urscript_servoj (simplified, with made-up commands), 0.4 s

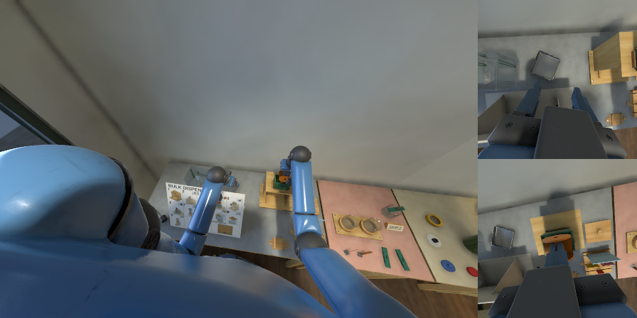R joints -20 26 86 -1 -97 6, 603 -26 305, 25 7 -97, 25 -97 -1, 2. L joints 5 -8 118 2 -85 -5, 469 239 253, 42 0 -91, 0 -100 0, 62. Torso joints 845. Base. Camera 99 29 1003, 56 23 -79, 39 -92 0
right: servoj([-0.3565, 0.4489, 1.5011, -0.0211, -1.6904, 0.0964])
right: rq_move(250)
left: servoj([0.0799, -0.1455, 2.0562, 0.0323, -1.4793, -0.0794])
left: rq_move(88)
set_torso([0.845])
set_base([0.000, 0.000, 0.0000])

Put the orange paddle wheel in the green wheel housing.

right: servoj([-0.3584, 0.4437, 1.4963, -0.0215, -1.6802, 0.0980])
right: rq_move(255)
left: servoj([0.0797, -0.1460, 2.0570, 0.0323, -1.4794, -0.0793])
set_base([0.000, 0.000, 0.0001])
